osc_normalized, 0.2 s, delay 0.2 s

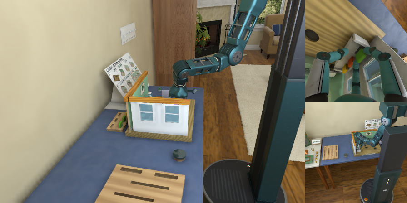R 427 193 104, 12 20 -97, -5 98 20, 41, tips 0 -31 152, 28 16 157, -20 12 155. Base. Camera 335 1107 631, 19 -87 -44, -98 -19 -5

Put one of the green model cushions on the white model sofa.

[0.007, -0.002, -0.014, 0.009, 0.011, 0.019, 0.47, 0.000, 0.000, 0.000, 0.000, 0.000, 0.000, 0.000, 0.000, 0.000, 0.000, 0.000, 0.000]
